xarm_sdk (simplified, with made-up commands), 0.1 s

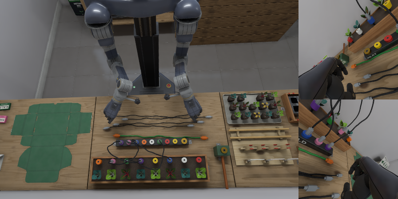R 449 -214 100, 4 -32 -95, 90 -40 18, 13, tips 17 27 107, 17 67 108, 6 43 74, -10 40 66, -22 39 60. L 458 255 123, 4 26 -97, -95 -30 -12, 14, tips 17 -27 107, 17 -67 108, 7 -44 74, -10 -40 66, -22 -39 60. Base. Camera 760 55 1143, -37 -4 -93, 2 100 -5
right.set_servo_cartesian([449.3, -214.4, 99.6, 169.3, 15.8, 62.9])
right.set_gripper_position(117)
right.move_thumb(17.1, 27.1, 106.5)
right.move_index(17.1, 67.3, 108.0)
right.move_middle(6.0, 43.4, 74.1)
right.move_ring(-9.8, 40.0, 65.9)
right.move_little(-21.5, 39.4, 59.5)
left.set_servo_cartesian([457.9, 254.6, 122.6, -173.1, 13.4, -71.0])
left.set_gripper_position(122)
left.move_thumb(17.0, -26.8, 106.7)
left.move_index(17.2, -67.3, 107.7)
left.move_middle(6.5, -43.8, 74.1)
left.move_ring(-9.9, -40.1, 66.2)
left.move_little(-21.6, -39.5, 59.8)
base.move(0.0, 0.0, 0.0)

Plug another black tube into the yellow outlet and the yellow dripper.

right.set_servo_cartesian([442.6, -223.9, 95.8, 171.0, 23.4, 68.5])
right.move_thumb(17.1, 26.2, 106.7)
right.move_index(16.9, 67.0, 107.9)
right.move_middle(5.7, 43.8, 73.9)
right.move_ring(-9.8, 39.9, 65.8)
right.move_little(-21.1, 39.4, 58.8)
left.set_servo_cartesian([448.1, 262.9, 114.3, -174.5, 21.4, -75.2])
left.set_gripper_position(123)
left.move_thumb(16.9, -26.2, 106.5)
left.move_index(16.8, -67.4, 107.6)
left.move_middle(6.1, -43.7, 73.7)
left.move_ring(-9.9, -40.1, 66.3)
left.move_little(-21.4, -39.6, 59.2)
